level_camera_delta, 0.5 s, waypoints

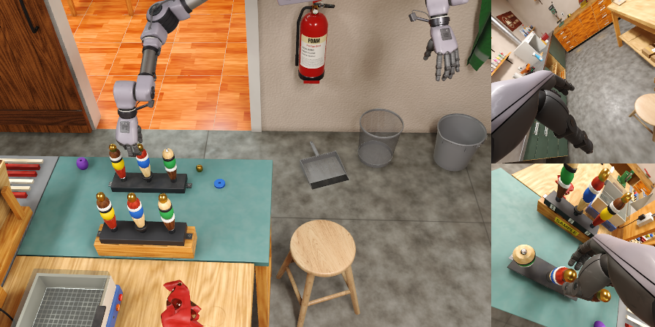R -444 1259 1264, 3 96 29, -12 29 -95, 34, tips 15 22 124, 23 71 125, 5 71 125, -11 40 66, -27 38 59. L 594 1048 1390, 0 100 0, -19 0 98, 96, tips 15 12 123, 26 -105 124, 5 -106 125, -16 -106 122, -40 -102 103. Base. Camera 1482, -3 73 68, 100 5 0

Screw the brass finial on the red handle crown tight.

R501501502503378501499t500500500i500500500m500501500r500500499l500500500 L500500500 B500500500
